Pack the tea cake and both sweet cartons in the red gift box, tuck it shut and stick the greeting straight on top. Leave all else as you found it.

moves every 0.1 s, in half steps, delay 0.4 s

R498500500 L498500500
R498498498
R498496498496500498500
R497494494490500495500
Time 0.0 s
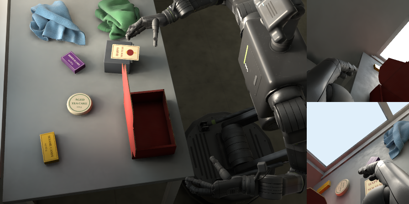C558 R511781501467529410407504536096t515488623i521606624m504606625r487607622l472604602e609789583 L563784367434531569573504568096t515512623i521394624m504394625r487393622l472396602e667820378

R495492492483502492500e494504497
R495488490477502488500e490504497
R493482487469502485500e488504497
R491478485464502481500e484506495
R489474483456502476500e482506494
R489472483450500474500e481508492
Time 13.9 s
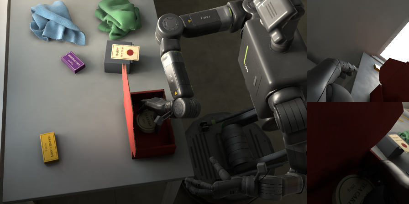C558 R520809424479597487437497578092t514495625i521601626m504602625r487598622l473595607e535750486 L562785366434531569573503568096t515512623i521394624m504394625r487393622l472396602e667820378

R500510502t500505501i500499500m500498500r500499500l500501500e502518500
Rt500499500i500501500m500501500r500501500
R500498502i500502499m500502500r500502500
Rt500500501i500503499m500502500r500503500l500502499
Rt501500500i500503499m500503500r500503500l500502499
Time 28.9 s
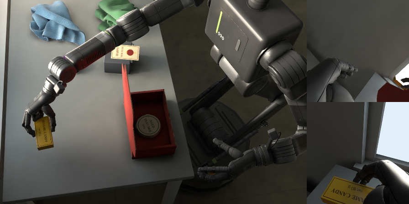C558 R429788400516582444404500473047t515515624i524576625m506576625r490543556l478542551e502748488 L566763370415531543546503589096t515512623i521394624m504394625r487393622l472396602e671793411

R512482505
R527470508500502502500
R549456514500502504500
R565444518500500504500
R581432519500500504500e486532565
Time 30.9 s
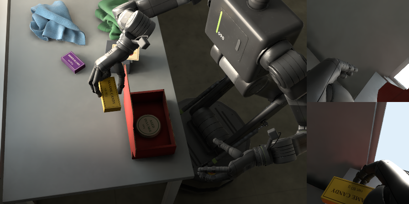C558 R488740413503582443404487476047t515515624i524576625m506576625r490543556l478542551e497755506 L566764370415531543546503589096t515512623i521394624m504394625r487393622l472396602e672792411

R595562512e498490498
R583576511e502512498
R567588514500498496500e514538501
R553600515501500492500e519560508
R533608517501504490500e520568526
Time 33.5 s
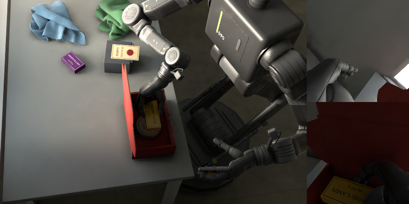C558 R522795425509582444401500484047t517515624i524576625m506576625r490543556l478542551e506776523 L566764370415531543546503589096t515512623i521394624m504394625r487393622l472396602e672792411

R498562502e512518519
R500558502e513516515
R500546502
R498532502t499514498
R498526502t499511499i499494499m500495499
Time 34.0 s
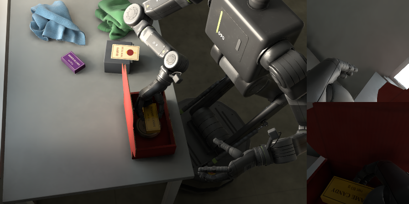C558 R522803426509582443401500484047t516515624i524576625m506576625r490543556l478542551e507778526 L566764370415531543546503589096t515512623i521394624m504394625r487393622l472396602e672792411

R498514502t500504500i500498500m500498500
Rt501500500i500501500m500501500
Rt501499500i500502500
Rt501499500i500502500m500502500
Rt501498500i500502500m500502500
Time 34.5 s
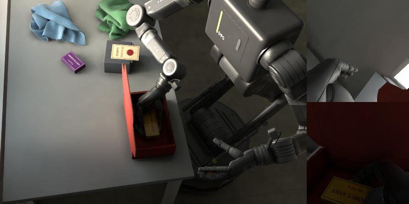C558 R522813426509582443401500484047t515514624i523576625m506576625r490543556l478542551e510781529 L566764370415531543546503589096t515512623i521394624m504394625r487393622l472396602e672792411

Rt501495500i500506500m500507500r500499502l500499501
Rt500492500i500509500m500509500r500498505l500500503
Rt499495500l501498505
Rr500499509l501499503
Rr500500508l501498504
Rr499501507
Rr499501505l500499503
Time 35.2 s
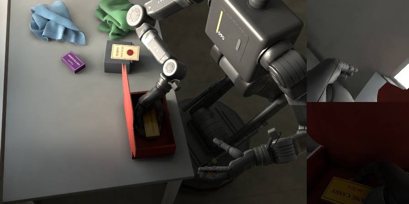C558 R522813426509582443401500484058t516509625i524582625m506582625r490542557l478541552e510781529 L566764370415531543546503589096t515512623i521394624m504394625r487393622l472396602e672792411

hold
Rr500500502l500500501
hold
R498490500r501499500
R498474500r501499499
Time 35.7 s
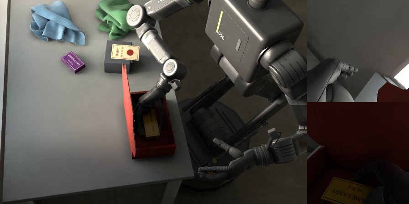C558 R522813426509582443401500484067t515505625i524588625m506587625r490541569l479539558e510781529 L566764370415531543546503589096t515512623i521394624m504394625r487393622l472396602e672792411

R498448500r500499498e485482487
R498424502r500500496e478474480
R502406502498498498500e474468478
R508396503496494496500e474466478
R514388505494490496500t500497500i500504500m500504500e474460480
R517384508495486494500e474456480
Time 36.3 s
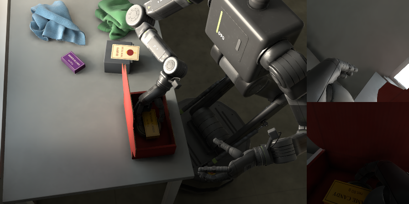C558 R522808426509582443401500484067t515505625i524588625m506587625r490540569l478539559e509780528 L566764370415531543546503589096t515512623i521394624m504394625r487393622l472396602e672792411

R519380508493484491500e472452480
R519380508493482491500e474450478
R513380511491482491500e473448486
R501382516491482491500e474444500
R480388528491482491500
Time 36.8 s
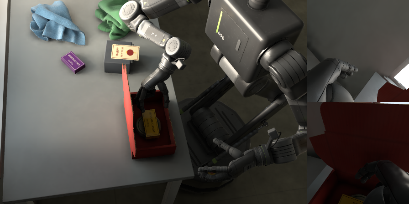C558 R524785426514580442402502480071t515504625i524590626m506590625r490540566l478539559e502771523 L566763370415531543546503589096t515512623i521394624m504394625r487393622l472396602e672792411

R454396540491480493500
R431414550489482493500
R413434555488484495500
R401454560490484497500
R396472561492486499500
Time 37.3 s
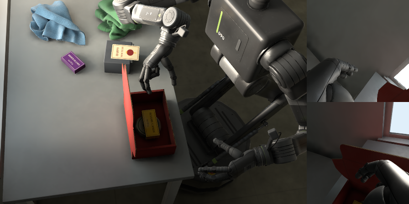C558 R527753430530574439407507464074t515503625i524591625m506591625r490540566l478539559e495758521 L566764370415531543546503589096t515512623i521394624m504394625r487393622l472396602e672792411

R396490563494488501500
R398508566496488502500
R400526568498488502500
R406544566500490504500
R416560563501492506500
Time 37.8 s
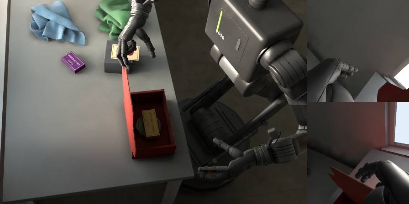C558 R506737443541567438414507450074t515503625i524591625m506591625r490540566l478539559e496753546 L566763370415531543546503589096t515512623i521394624m504394625r487393622l472396602e672792411

R426574562505494506500
R433580560505494506500
R437586559505494506500
R437588557505494506500
R437586555507494507500
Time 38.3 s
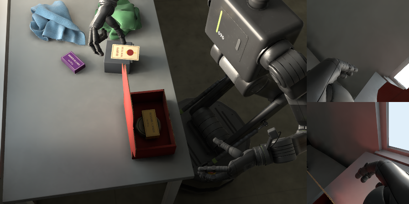C558 R483745460545567441418504442074t515503625i524591625m506591625r490540566l478539559e504755564 L566763371415531543546503589096t515512623i521394624m504394625r487393622l472396602e672792411

R437586557507494509500
R437588557507494509500
R437588557505494506500
R437586557505494506500
R437586557507494507500
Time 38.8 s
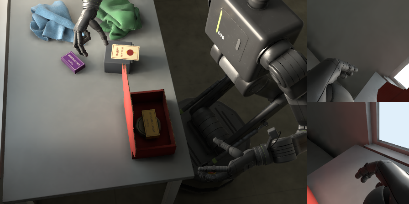C558 R467766475544572447421502438074t515503625i524591625m506591625r490540566l478539559e511759572 L566763371415531543546503589096t515512623i521394624m504394625r487393622l472396602e672792411

R439586557507494509500
R441584555507494509500
R443578551505494506500
R452564542506496504500
R465548531504496504500
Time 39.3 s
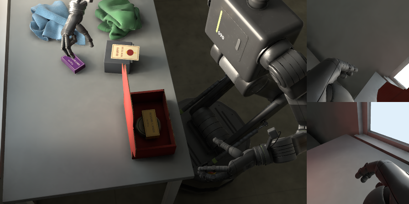C558 R451787490542577452425501434074t515503625i524591625m506591625r490540566l478539559e512764571 L566763371415531543546503589096t515512623i521394624m504394625r487393622l472396602e672792411

R480528518504498504500
hold
hold
hold
hold
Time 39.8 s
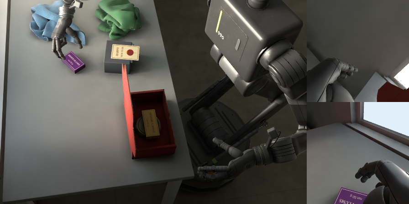C558 R439805502541581457428500431074t515503625i524591625m506591625r490540566l478539559e509767562 L566763371415531543546503589096t515512623i521394624m504394625r487393622l472396602e672792411

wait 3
R500500498
hold
hold
R503512488
R506528478
R508542481500498500500
R505546488t500502500i500497500m500497500
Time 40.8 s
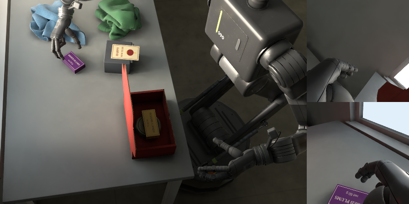C558 R438807503540582458428500431074t515503625i524591625m506591625r490540566l478539559e508767561 L566763371415531543546503589096t515512623i521394624m504394625r487393622l472396602e672792411

R500540496t500504500i500495500m500495500
R500530496t500504500m500495500
R500514498t500504500i500496500m500496500
R500504498i500499500m500499500
Rt500507500i500496500m500496500r500501498l501500499
